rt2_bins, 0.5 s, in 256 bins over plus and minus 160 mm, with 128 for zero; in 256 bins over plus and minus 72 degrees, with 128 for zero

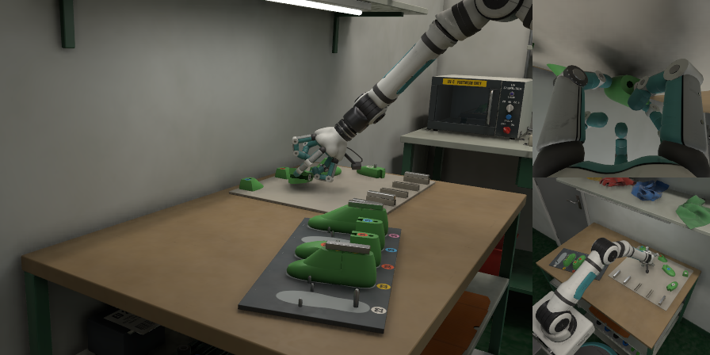R 846 11 55, 64 27 -72, 17 87 47, 48, tips 0 -35 143, 26 -8 108, 20 28 148, -16 22 108, -26 -9 109. Base. Camera 135 1314 385, 52 -82 -23, -84 -54 3

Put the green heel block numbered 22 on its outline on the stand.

0 128 128 133 128 128 128 182 128 129 127 128 128 128 128 128 128 128 128 128 128 128 128 128 128 128
